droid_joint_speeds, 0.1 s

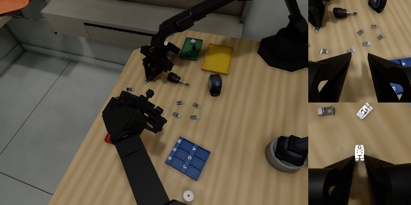R joints 33 40 75 19 46 134, 523 -113 12, 17 39 -91, 92 -38 1, 15. L joints 38 25 84 39 61 96, 398 67 113, -14 -58 -80, -97 25 -1, 28. Camera 228 331 645, 30 -45 -84, -89 -45 -7

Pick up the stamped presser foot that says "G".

[0.00, -0.01, 0.00, 0.00, 0.08, 0.06, 0.92, 0.00, 0.00, -0.08, -0.01, 0.04, 0.05, 0.58]
